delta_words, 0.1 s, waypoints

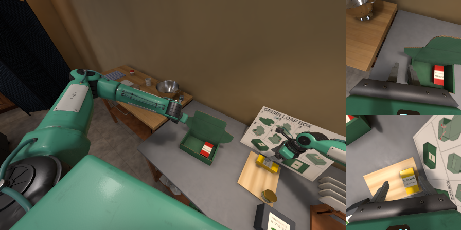R 561 629 303, -14 98 17, 79 1 62, 83. L 49 536 500, 23 82 52, 85 9 -52, 26. Base. Head 24 45. Camera 774, 0 71 70, 100 0 0

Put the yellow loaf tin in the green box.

R right 40 down 4 near 3 ccw 8 L right 0 tipaway 0 B500500500
